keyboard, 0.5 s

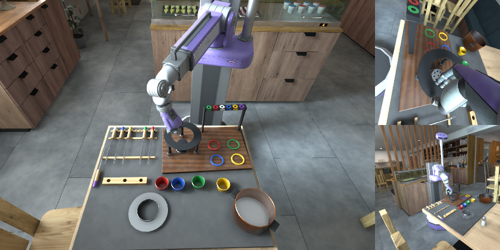R -58 711 661, -26 93 25, 77 35 -53, 20, tips 14 34 121, 23 70 123, 6 67 123, -8 29 69, -18 29 63. Base. Camera 841, 2 72 69, 100 -3 0

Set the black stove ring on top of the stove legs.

> z12 thumb -4 -33 12 index 1 17 2 middle 0 21 6 ring 1 0 2 little 0 0 -1
